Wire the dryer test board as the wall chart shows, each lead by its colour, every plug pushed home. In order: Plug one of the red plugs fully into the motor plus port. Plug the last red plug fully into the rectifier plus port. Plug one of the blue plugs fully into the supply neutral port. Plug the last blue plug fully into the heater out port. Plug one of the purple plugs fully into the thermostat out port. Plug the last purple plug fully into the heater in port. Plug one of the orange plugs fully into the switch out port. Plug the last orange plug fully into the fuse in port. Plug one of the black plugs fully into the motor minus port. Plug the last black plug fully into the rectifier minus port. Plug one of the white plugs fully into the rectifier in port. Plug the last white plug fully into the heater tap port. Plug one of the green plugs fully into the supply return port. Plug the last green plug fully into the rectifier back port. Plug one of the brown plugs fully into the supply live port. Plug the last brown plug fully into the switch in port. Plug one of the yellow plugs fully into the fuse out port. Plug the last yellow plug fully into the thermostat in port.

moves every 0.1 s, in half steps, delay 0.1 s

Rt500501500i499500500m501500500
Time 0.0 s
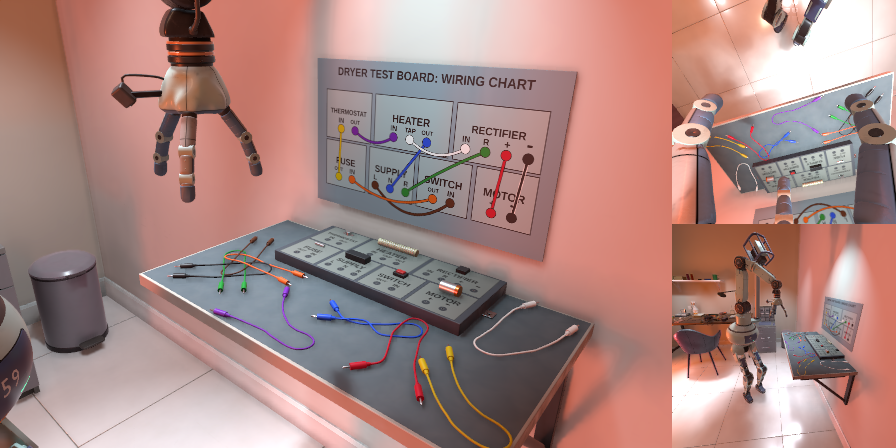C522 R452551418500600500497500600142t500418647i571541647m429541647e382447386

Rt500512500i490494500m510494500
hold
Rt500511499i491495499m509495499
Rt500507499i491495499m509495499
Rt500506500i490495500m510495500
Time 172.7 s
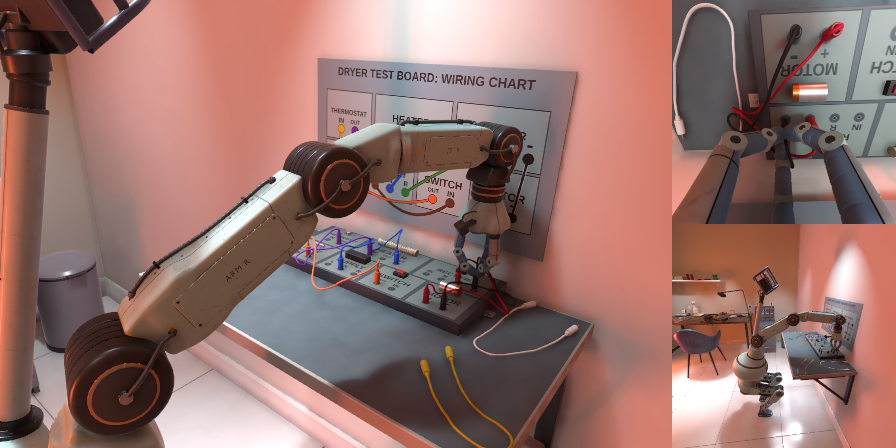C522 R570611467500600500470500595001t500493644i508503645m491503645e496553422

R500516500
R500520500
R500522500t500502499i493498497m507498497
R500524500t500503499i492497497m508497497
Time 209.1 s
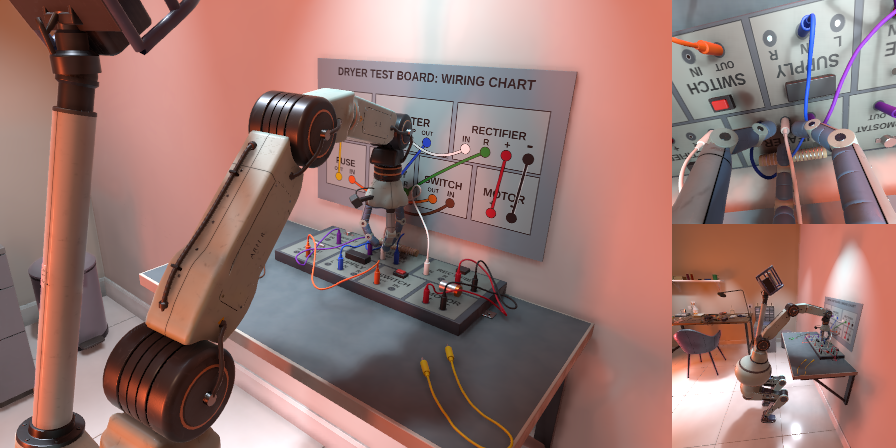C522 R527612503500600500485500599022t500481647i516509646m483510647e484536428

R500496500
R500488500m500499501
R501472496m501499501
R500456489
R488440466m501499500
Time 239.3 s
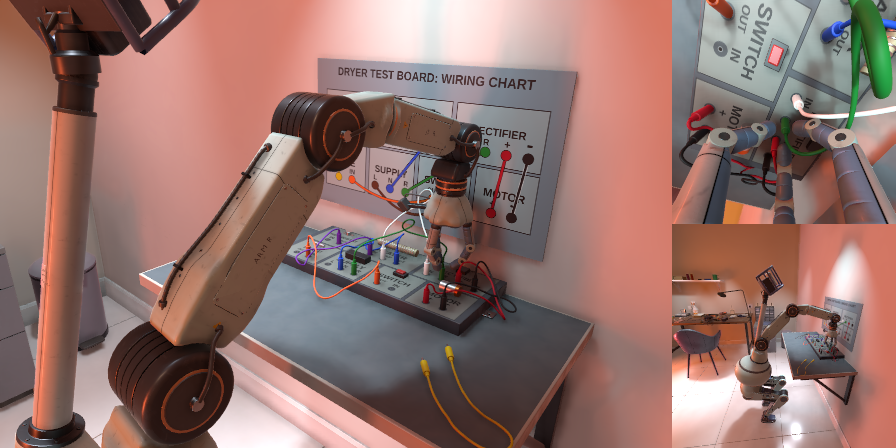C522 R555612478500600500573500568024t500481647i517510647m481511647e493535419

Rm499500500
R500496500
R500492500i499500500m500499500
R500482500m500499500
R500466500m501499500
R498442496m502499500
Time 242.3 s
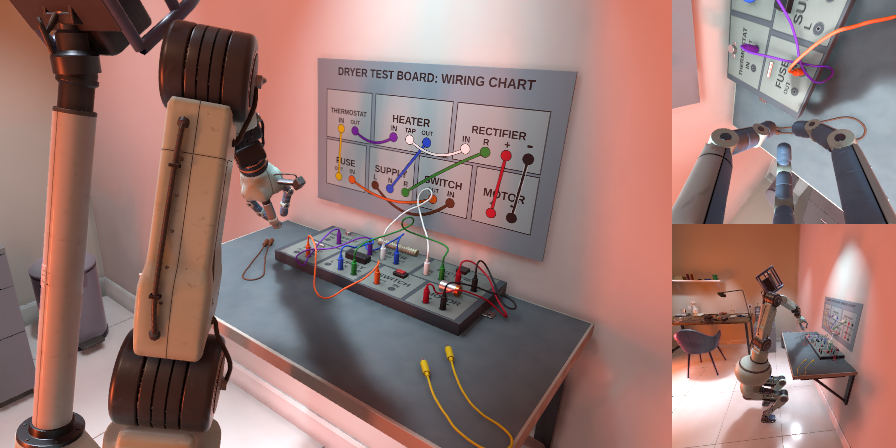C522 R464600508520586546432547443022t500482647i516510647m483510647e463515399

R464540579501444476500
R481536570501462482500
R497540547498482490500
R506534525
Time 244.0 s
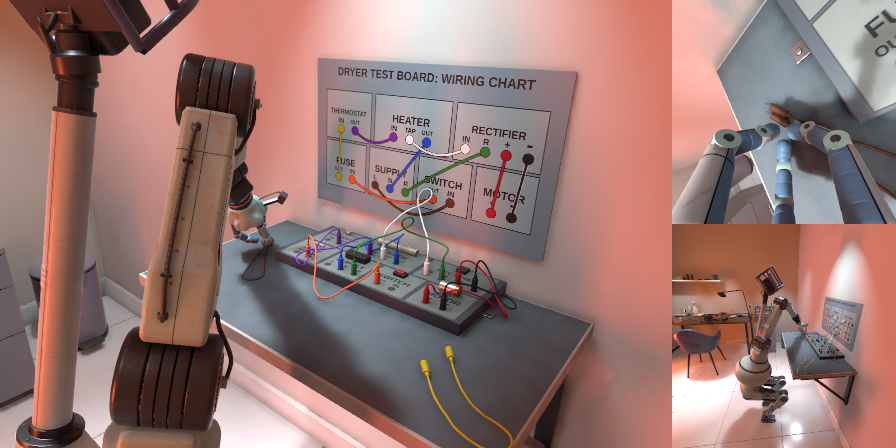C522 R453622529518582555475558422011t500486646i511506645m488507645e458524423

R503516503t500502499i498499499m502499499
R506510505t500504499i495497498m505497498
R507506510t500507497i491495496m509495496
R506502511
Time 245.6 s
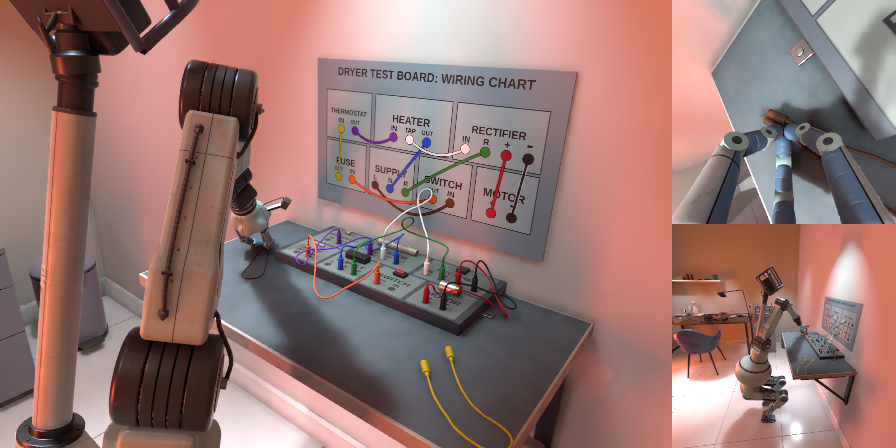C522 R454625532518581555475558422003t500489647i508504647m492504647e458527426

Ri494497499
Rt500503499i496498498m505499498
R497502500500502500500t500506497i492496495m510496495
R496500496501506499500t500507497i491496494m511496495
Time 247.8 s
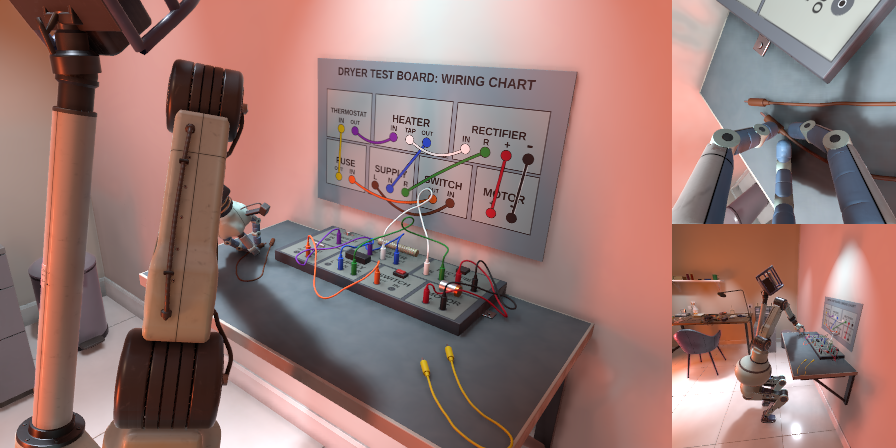C522 R449625525534581547453558434014t500483646i512507646m488507646e453527427

Ri502502501m497502501
R500498500i502502501
R500490500499500501500m498502502
R501482501490494505500
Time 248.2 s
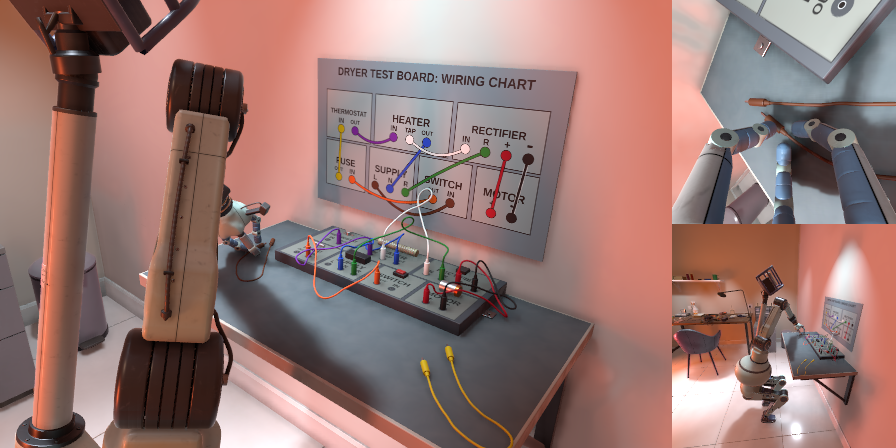C522 R449625525534581547453558434021t500482647i516509646m484509646e453527427

R504476504480486509500i499500500m501500500
R504476504472480515500i499499500
R504476504468476516500m501499499
R504476507467474518500
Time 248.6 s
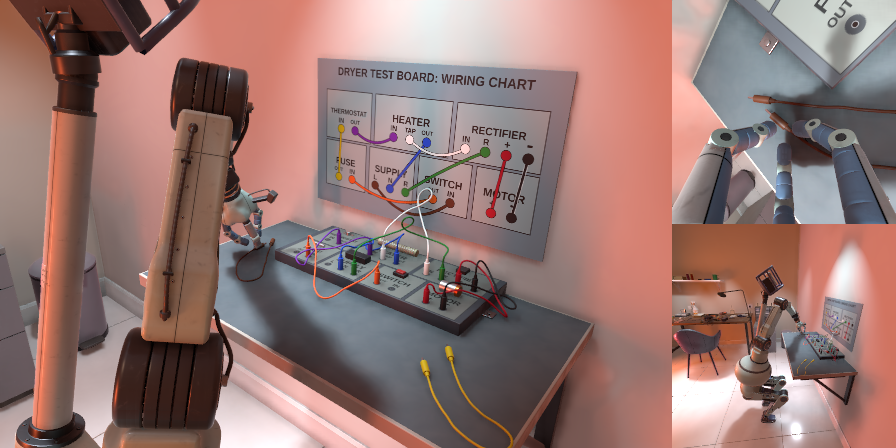C522 R449620525525589539456546423022t500482647i517510647m483510647e455526426

R503478506468474516500
R502480504476480513500
R500482503486488509500
R501488501492494506500
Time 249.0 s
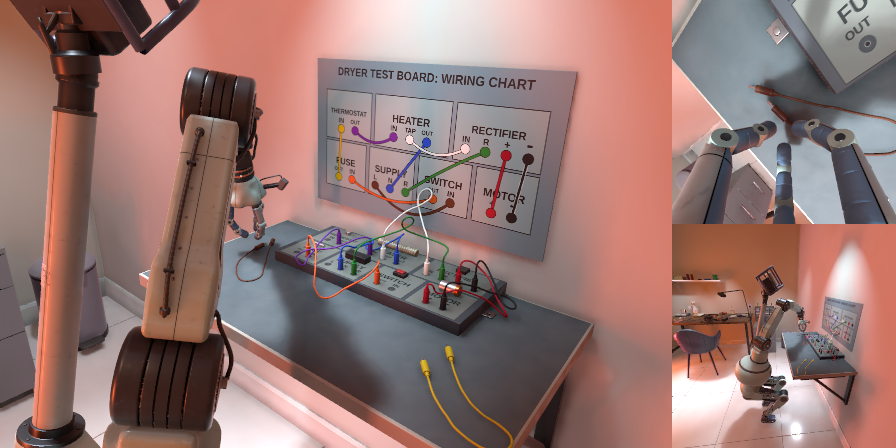C522 R449616526509597521467523408021t500482647i516509647m484510646e457529430

R501496501
hold
hold
R500504503501502499500t500501500i499500500
R502510507501506499500t500504498i495497498m505497498
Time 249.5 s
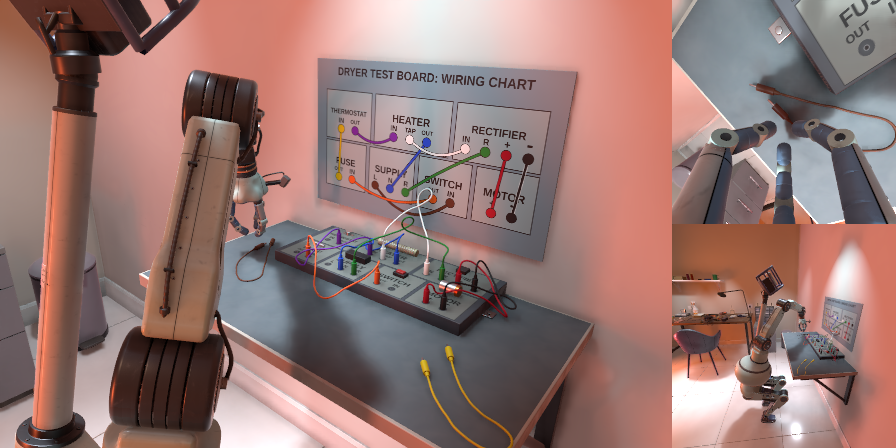C522 R449614526505598518469518407021t500482647i516509647m484510646e457530432

R503516508499516499500t500501500i499500500m501500500
R505518510499524499500t500503499i496498498m504498498
R505520513500526500500t500505498i494496497m506496497
R505524510500524500500t500499501i501500501m499500501
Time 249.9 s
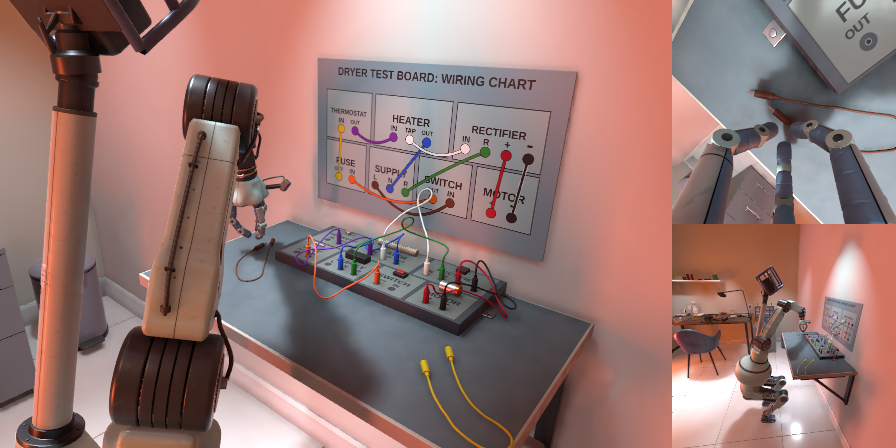C522 R450617527508598517459519411016t500484646i514508646m486508646e456532434

R504526507501516499500
R503526506501506499500
R502520504500502500500
R500514503
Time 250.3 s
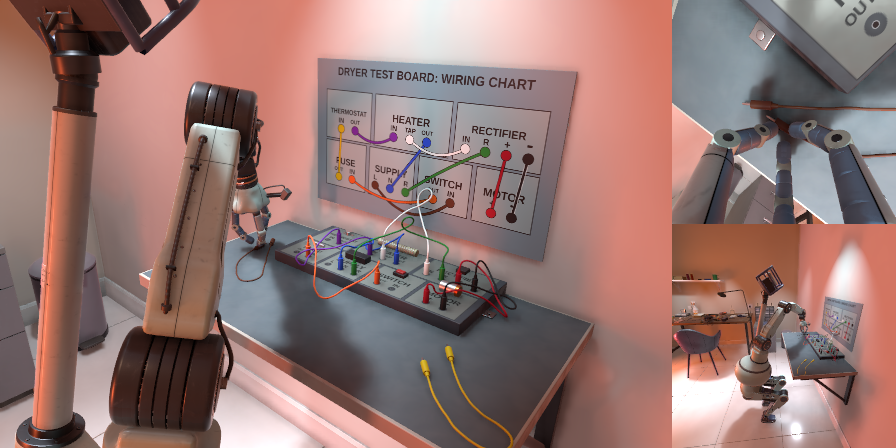C522 R451622529511598516449519416016t500484647i513508646m486508646e456535437

R500510500
R500510500
R501508501501500499500
R501508501503500497500
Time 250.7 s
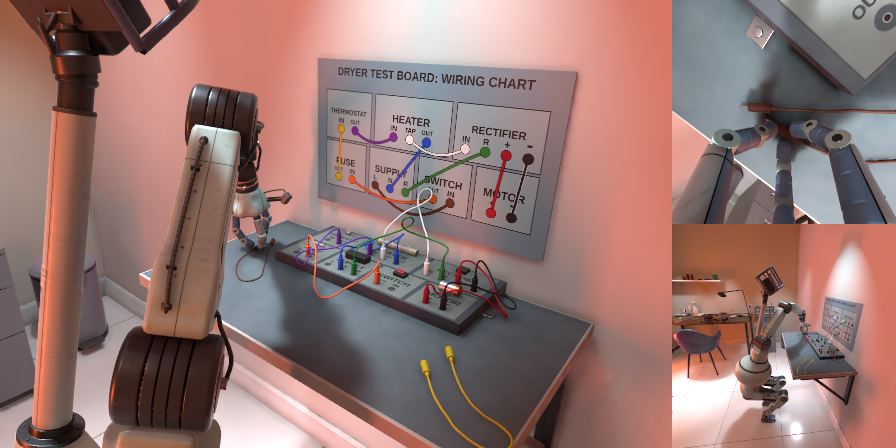C522 R451625530511598516448519417017t500483647i514508647m485508647e456536438

R501508501503500497500t500499500
R503506503504500498500
R503506503504500498500
R501506501503500497500t500498501
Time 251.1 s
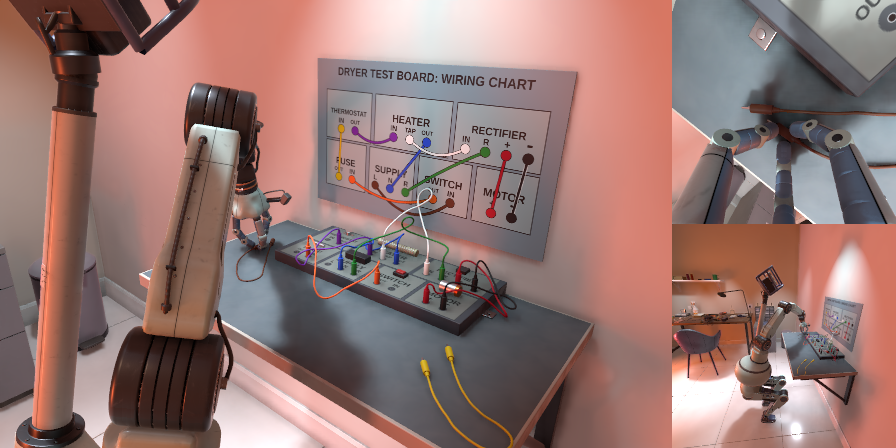C522 R451625530512597519449523417017t500484646i514508647m485508647e456535437

R500506500503500497500
Rt500498501i495498500m504498500
R500504500503498497500
R500506500507498496500i495498500m504498500
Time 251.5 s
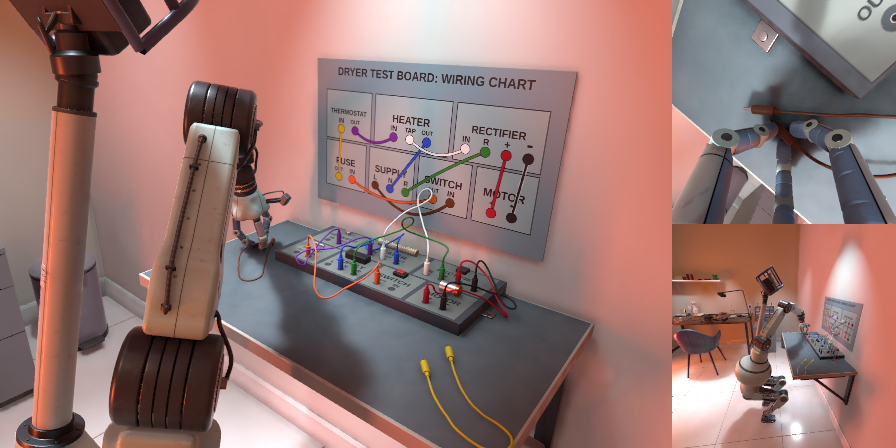C522 R452625531514597521449526418017t500483646i514508647m485508646e456535437

R501508501511500494500i500500499m505497500
R501508501511500494500t500502499i495498498m504498498
R500508503507500496500t500506498i492495496m507496496
Rt500508497i489494495m508496495
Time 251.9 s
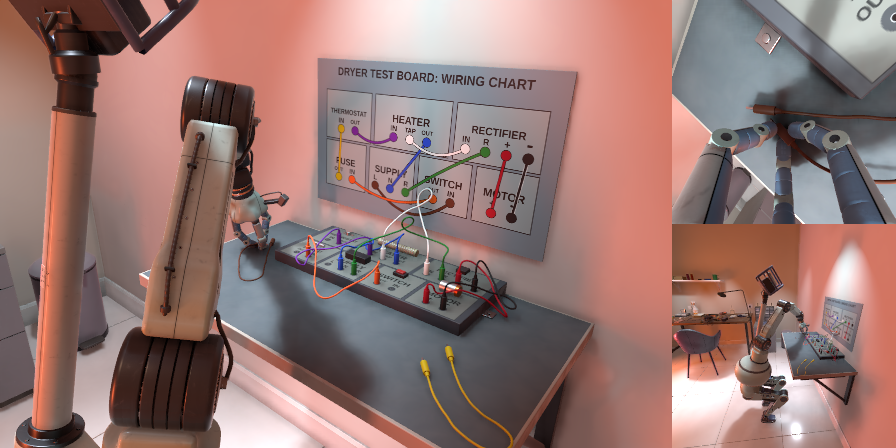C522 R452625530517595527450532419014t500482646i513507647m489506647e455532434

Ri488494494m509496494
Rt500507497m510496494
R501504501
R501500501m510496495
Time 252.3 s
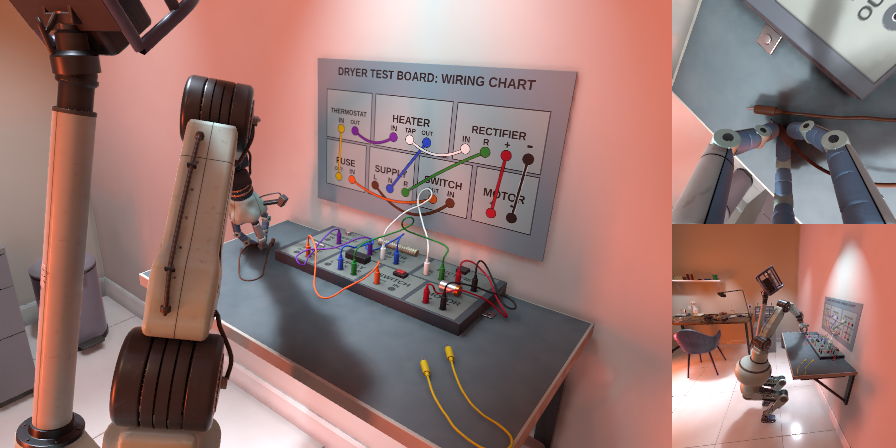C522 R452625531519594529451535420011t500485646i511506646m489505646e455532434

R501492501
R501474501
R504454498504502501500t500505498
R514428485510508507500t500504498
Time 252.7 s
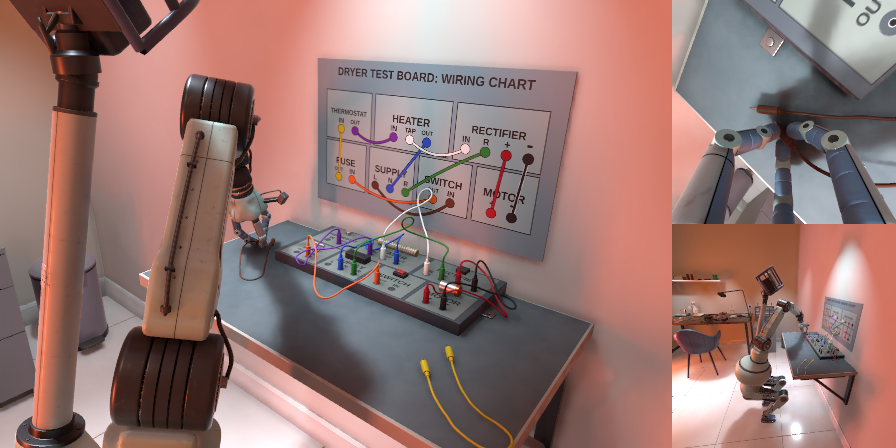C522 R452623531519594529451535420009t500487645i511506646m489505646e455532433

R522406474515514514500m511497495
R522396460516520521500
R514398450516526529500i488495494
R501400441517528535500
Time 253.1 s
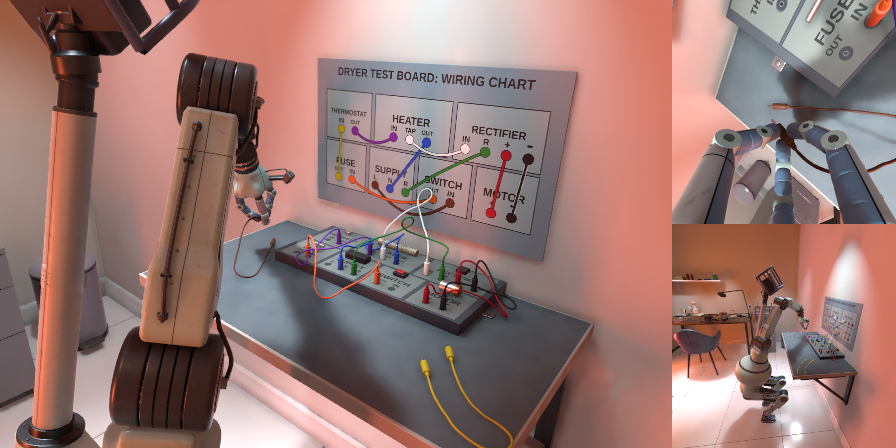C522 R456604526513592537440537429009t500487645i511506646m489505646e459523420

R491404437517526535500
R484406433518522536500m511498495
R478408430518522539500
R480412428515522539500
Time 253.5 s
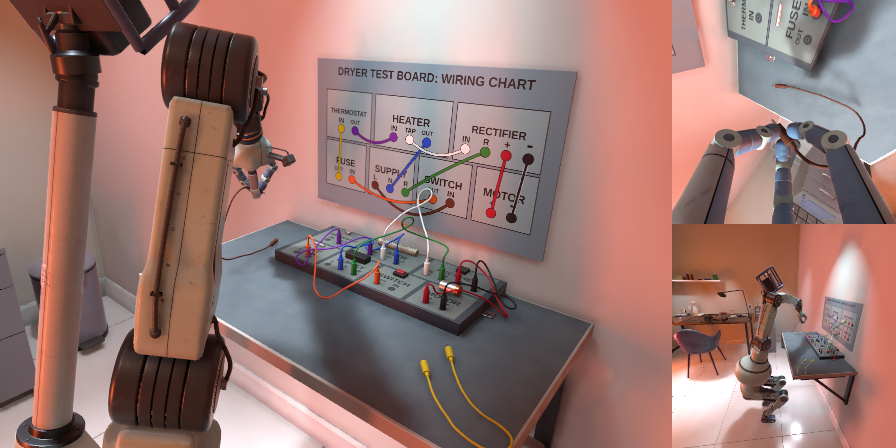C522 R454585514499588547421528446009t500487645i511506646m489505646e463514396

R482416426515520539500
R489418421517520538500i487496494
R496422417517522538500
R509434415517526535500
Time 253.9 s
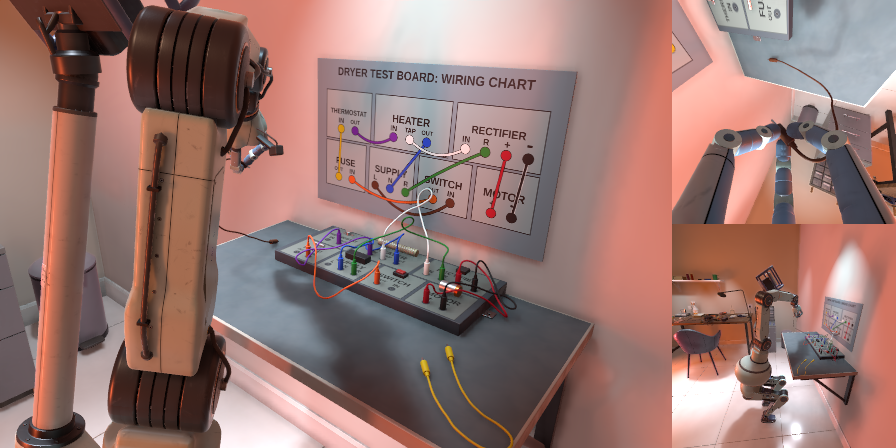C522 R450565498483578560408509462009t500487645i512506646m489505646e464512370

R525446416514528532500i487495493
R536462424512532528500
R543480437509532522500
R548496449505532518500
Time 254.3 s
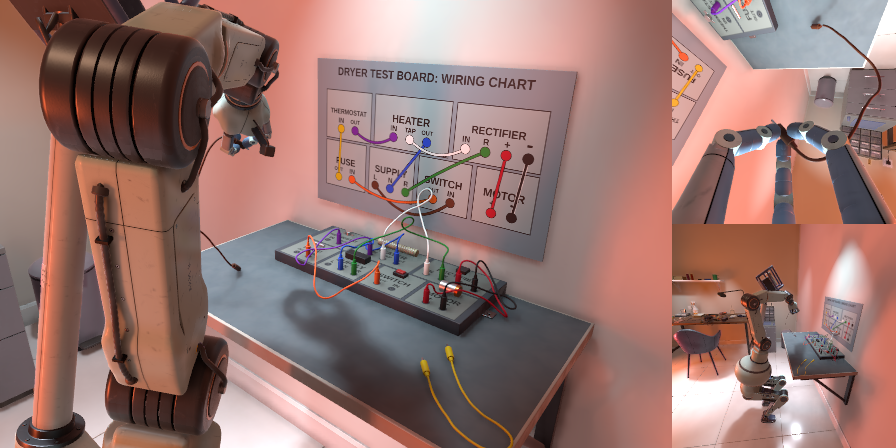C522 R454551478479563574402486485009t500487645i511506646m489506646e458516345

R551510463500534517500i487496494
R559528479495536520500t500503499m512498495
R565546495492540526500
R564566519488538533500i487496493
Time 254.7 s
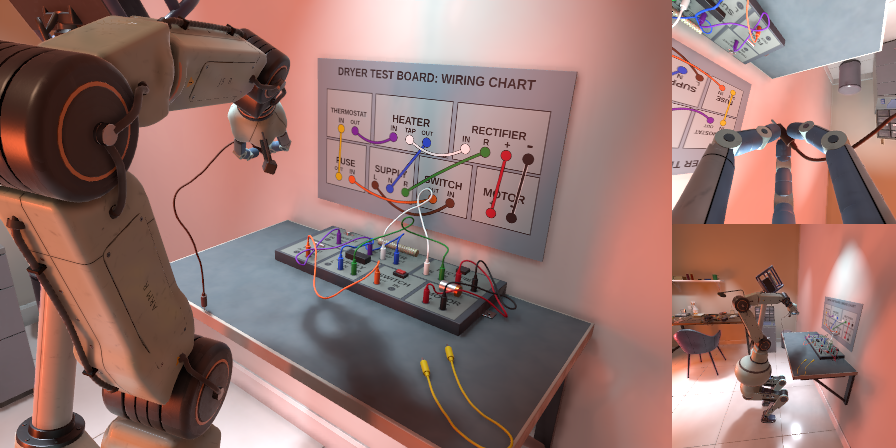C522 R466552469490560579405471510009t500487645i511506647m489506646e445519338

R559580539486536539500
R551586557484532543500m512498494
R543586562486530544500
R539586567487528543500
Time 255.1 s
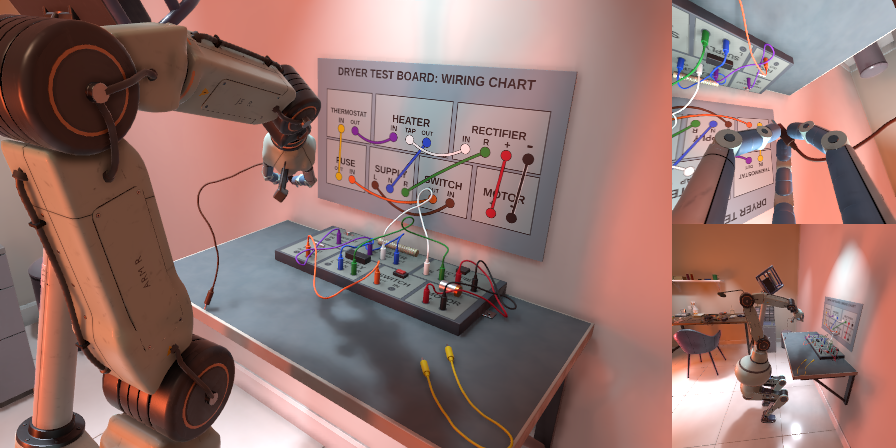C522 R479569477493566575423448538009t500487645i511506647m489506646e443513355

R537584565490528543500
R541586561491530541500
R547586550490532537500
R546590527488530530500
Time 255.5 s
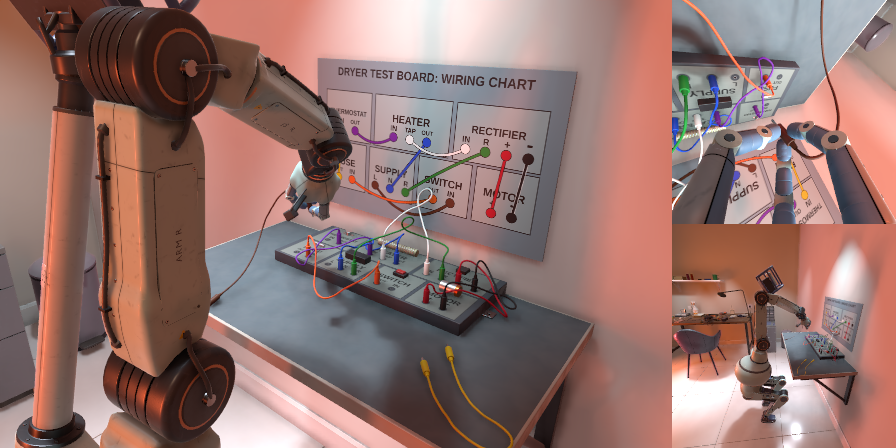C522 R488588491486569571454432557009t500487645i511506647m490506646e455511378

R540592507487526526500t500502499
R524574498488516516500
R511554497490508510500
R503534497
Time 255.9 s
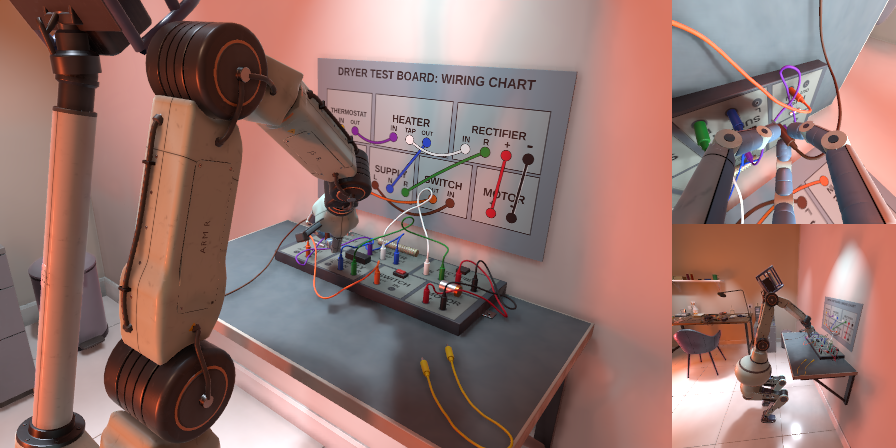C522 R496607495485573567479432570009t500487645i511506647m490506646e464514393

R501518499496500502500
R500506500
Ri486497493
Rm512499494
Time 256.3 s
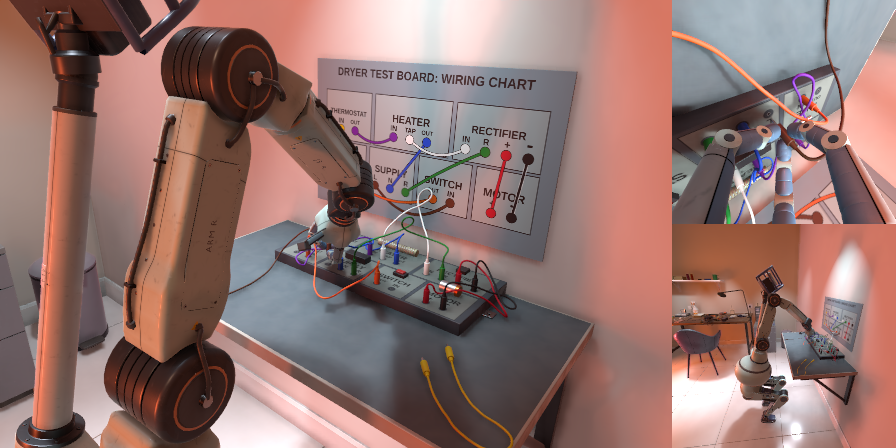C522 R497612494484575564482434573009t500487645i511506647m490506646e466515396

Rt500502499
R499500499
R497504497503500500500
R497506494506500500500m512499495
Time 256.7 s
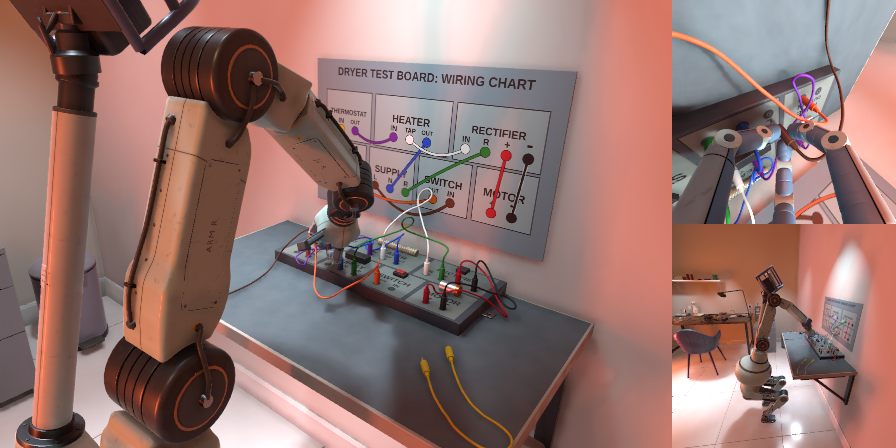C522 R496612494484575564482434573009t500487645i511507647m489506646e466515396

R497508494506500500500t500505498i488493494m510494495
R500510497
R501512501503500500500
R502510507m511495494
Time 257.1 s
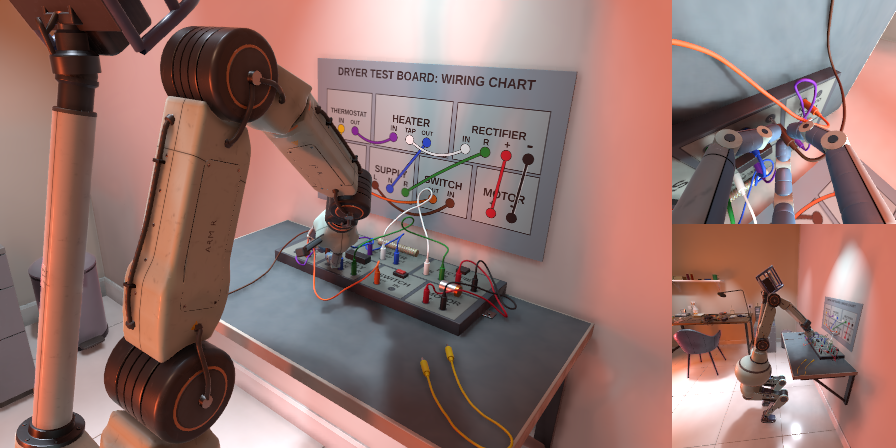C522 R496614493484573567482431570009t500487645i511505647m489505646e466515396

R500508506i488494493
R500506503
R500510500
R500512500
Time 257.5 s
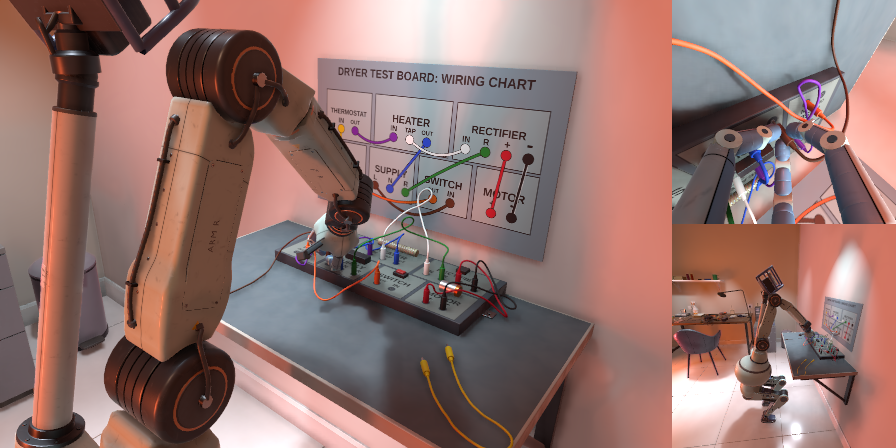C522 R496615494484572568482431570008t500487645i511505647m489504646e467515397

R500512500
R500510500
R499510501
hold
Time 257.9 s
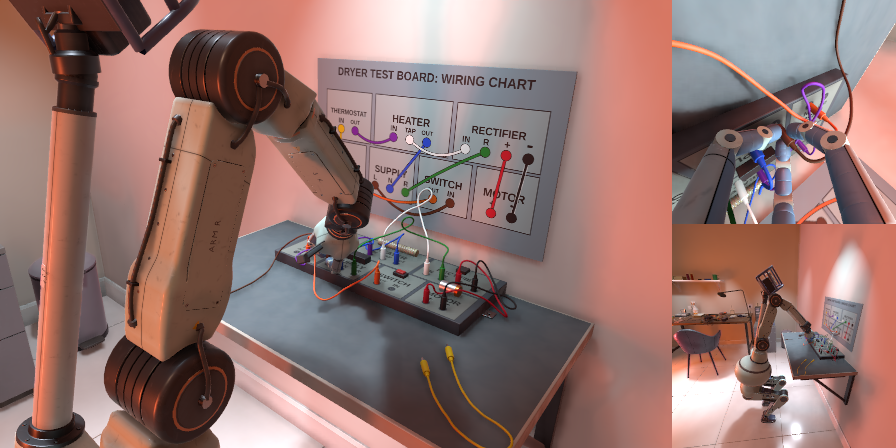C522 R496617494484572568482430569008t500488644i511506647m489505646e468516398

hold
R499504501
Rt500501499i492495495m507497496
R500504503496500499500t500497501i499500498m500501499
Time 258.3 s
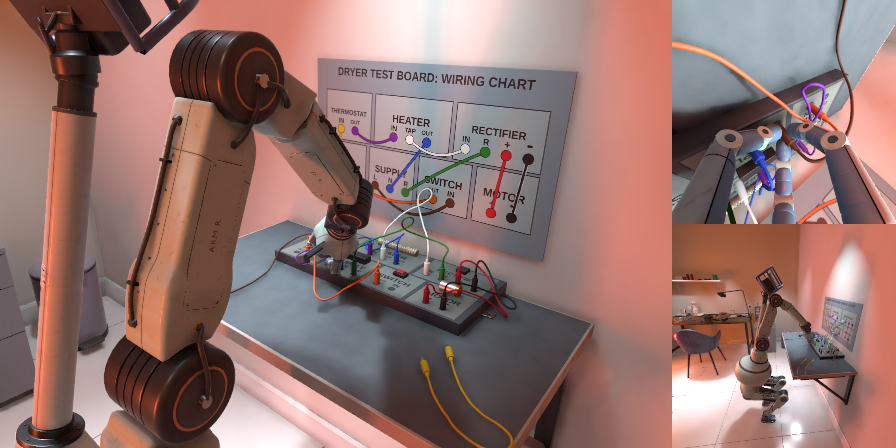C522 R496617494484572568482430569008t500488644i511506647m489505646e468516398

R500502503489500497500t500494502i504503500m495504501
R499500504479500496500t500493502i505503500m495504501
R499496504471498492500t500493502i505503500m495504501
R499492504469498492500t500497501m498502500
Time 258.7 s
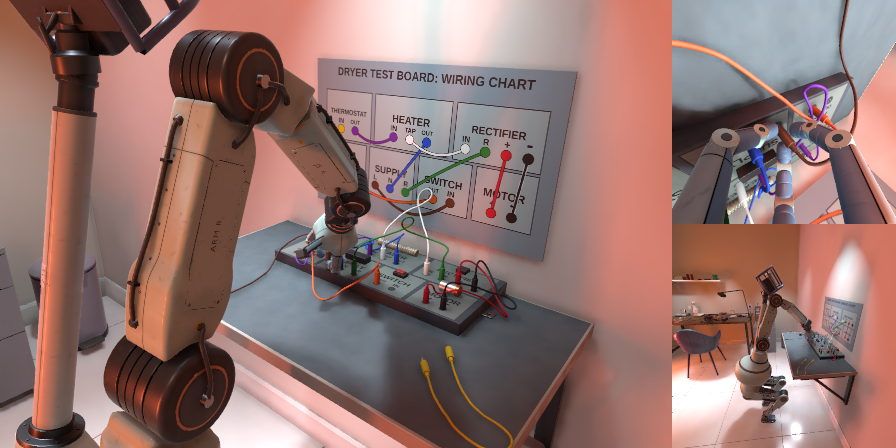C522 R496617494485578561481437575017t500484646i514508646m486508646e467516398

R499490504466500492500i501501500m499500500
R502490504464502491500t500501500i500500501
R502488504464500491500
R502488504464500491500
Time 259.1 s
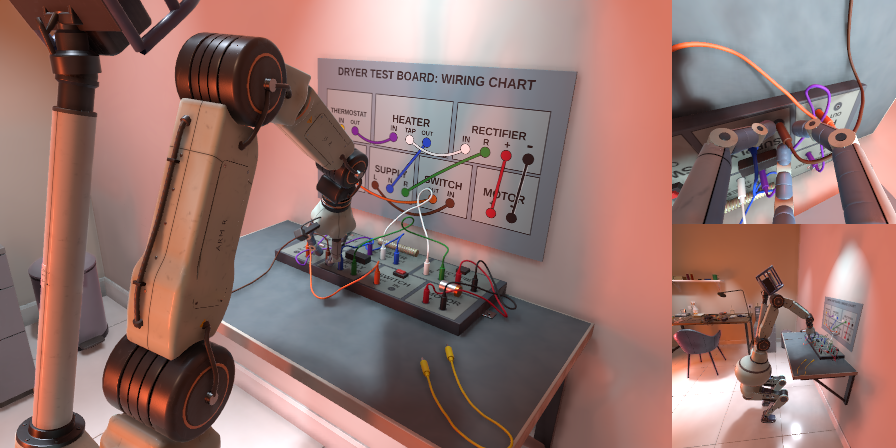C522 R496615495491592537476462589022t500481647i517509646m483509647e468517401

R502488504464500491500
R500488506464500491500
R500488506467500491500
R502490504474500492500
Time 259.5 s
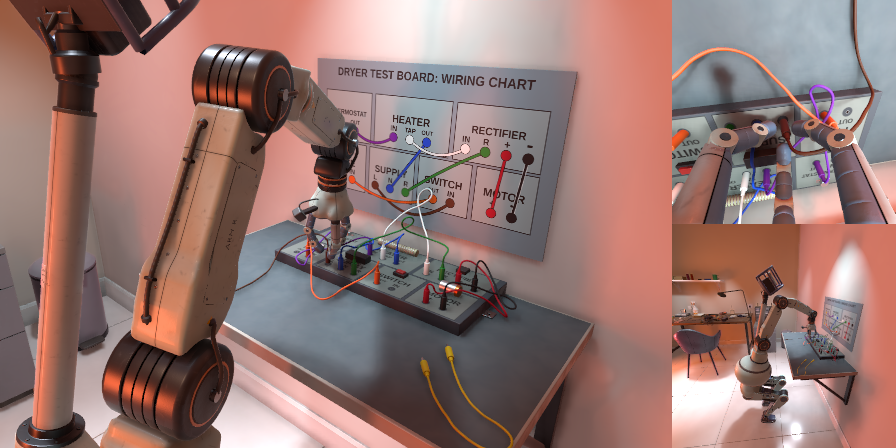C522 R496613495497599511475489596022t500481647i516509647m483509647e470520410

R500492503483500495500
R499496501491500497500
hold
hold
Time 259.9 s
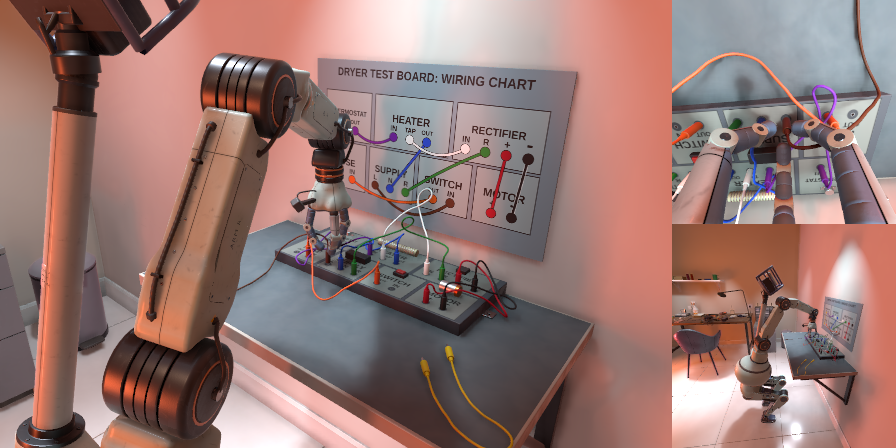C522 R496611495501600500475500597022t500481647i516509647m483509647e471523416

hold
Rt500505500i495497500m504498500
R499498499
Rt500505500i495497500m504498500
Rt500505500i495497499m505498500
Rt500504500m504498500
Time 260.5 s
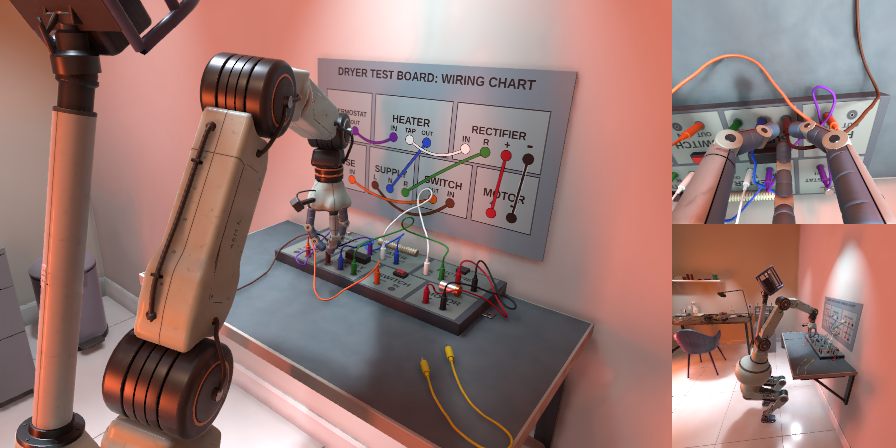C522 R496611495501600500474500597013t500486647i512507647m486508647e471523416

R500502500t500503499i495497498m504498498
R500506500t500510495i486492492m513492492
R500510500t500504498i495498497m505497497
R500514500t500508496i489495494m512494494
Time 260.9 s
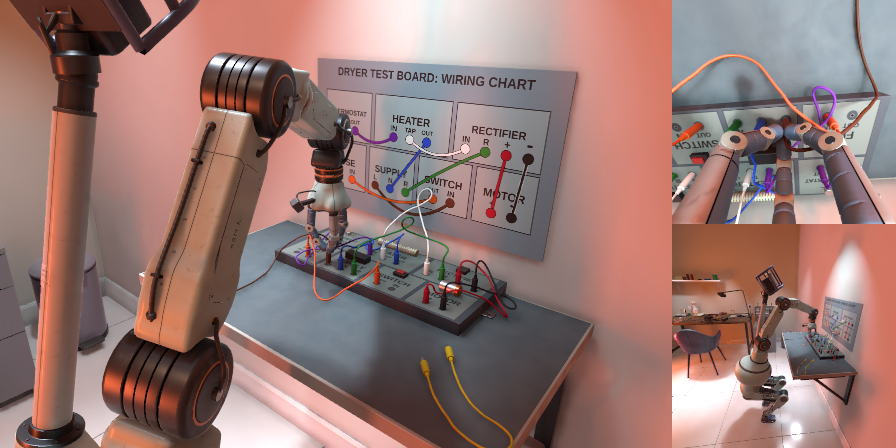C522 R496612495501600500474500597002t500491645i508503646m491505645e471523416

R500520500t500511494i485493490m516492490
R500524500i484492490m517492490
R501526501t500511494
R503524500
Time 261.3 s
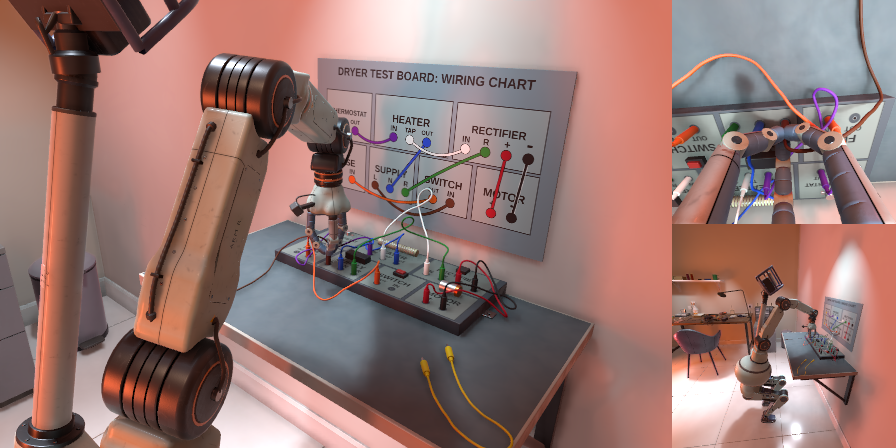C522 R496613495501600500474500597000t500493645i507503645m491504645e471523416

R503524500t500511494i483492489m517491490
R503526500m518491489
R503524500
R503512500t500506496i488495493m512494493
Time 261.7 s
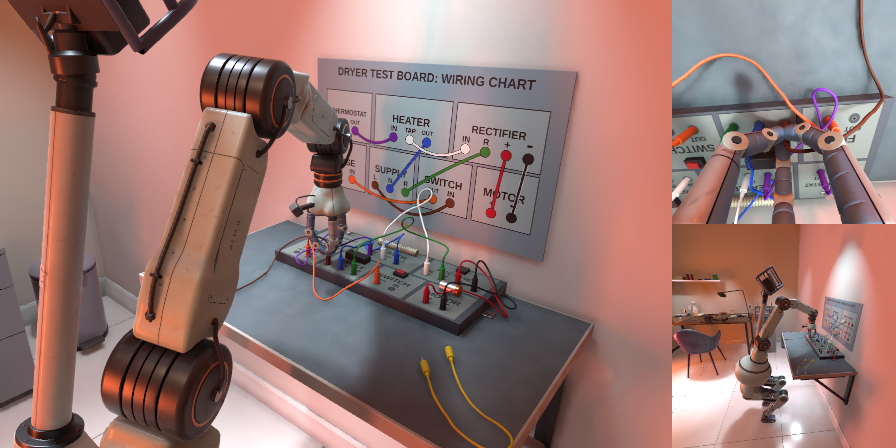C522 R496614495501600501474499597000t500493644i508503645m491504644e471523416

R503500500t500496500i500501499m501500499
R503496500t500489502i508506502m493505502
R503496500t500488502i509507502m492506502
Rt500491502i509507502m492506502
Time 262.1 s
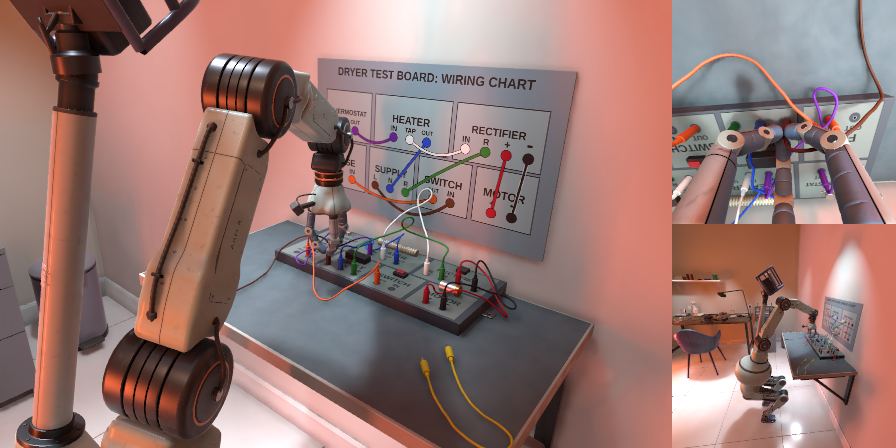C522 R496613495500600500474500597009t500487645i511505645m489506645e471523416

R500496500i504503501m496503501
R500496500
hold
Rt500501500i499500500
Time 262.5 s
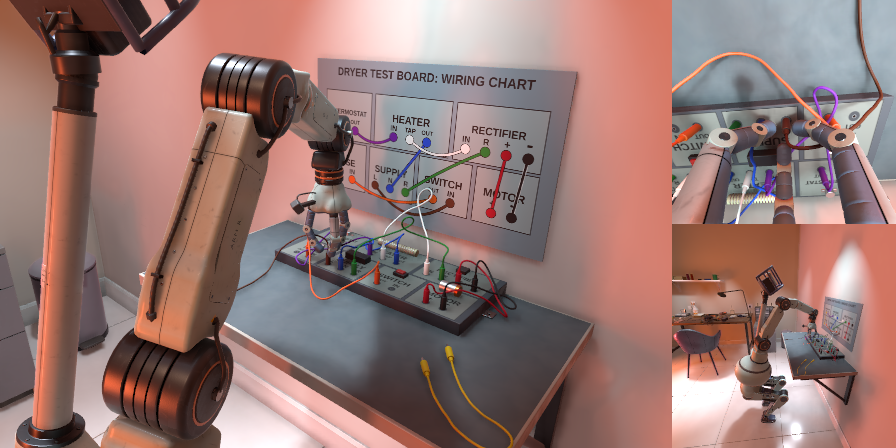C522 R496612495501600500474500597022t500481647i516509647m483510647e471523416

Rm501500500
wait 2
R500496500
R500488500
R500472500
R499454499
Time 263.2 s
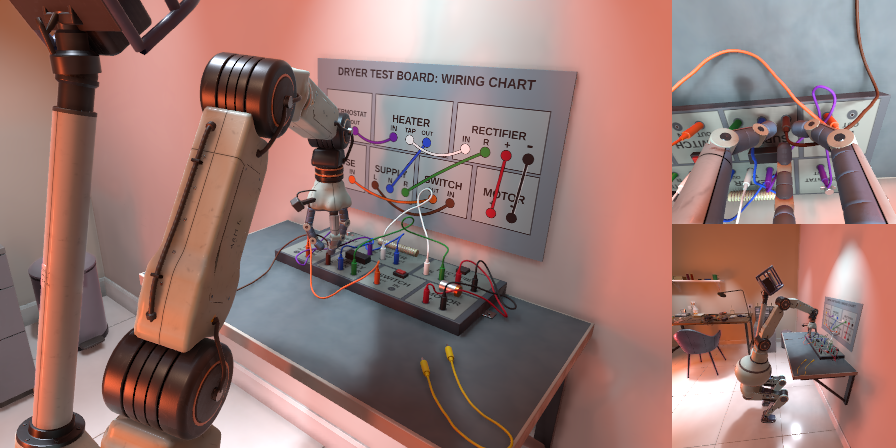C522 R496610495501600500474500597021t500482646i516509647m484510646e471523416

R491428492499504501500
R477412481499510501500
R449426463496524502500
R424456447490538502500
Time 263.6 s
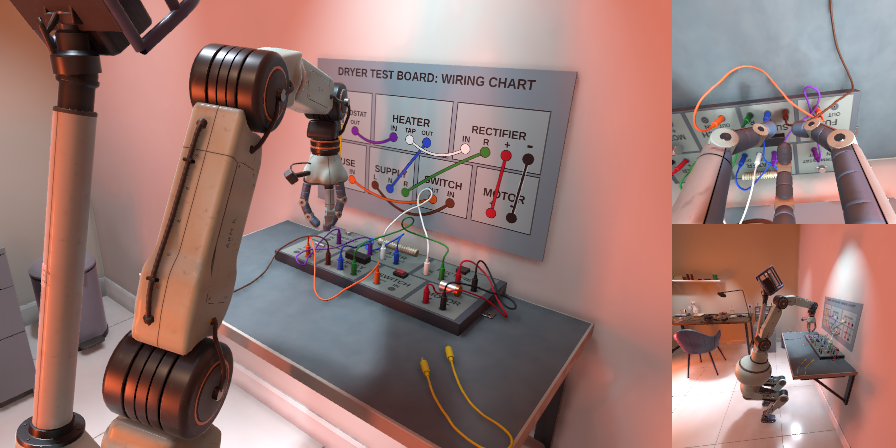C522 R492594492500600500480500598021t500482646i516509647m484510646e469520411

R406488442489546503500
R398510445489548503500
R398524451489548503500
R397534455489548503500
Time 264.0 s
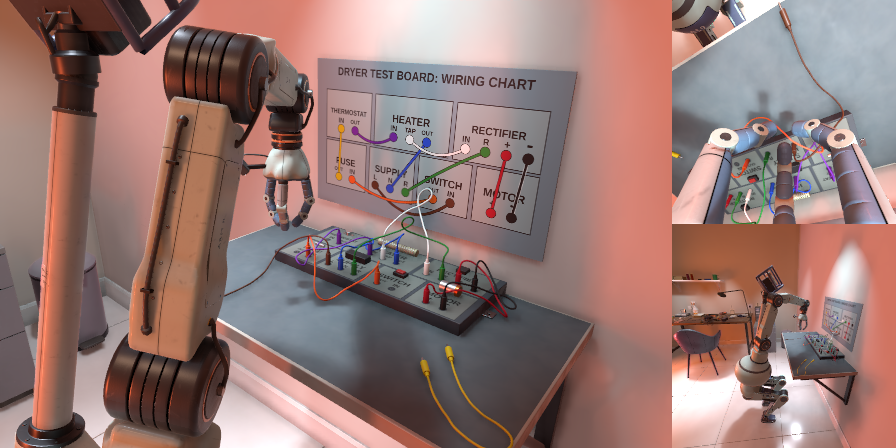C522 R472593479497600493514508599021t500482646i516509647m484510646e464516400

R397540458489548503500
R398544459490548505500
R410552464490546505500
R423560468490540505500
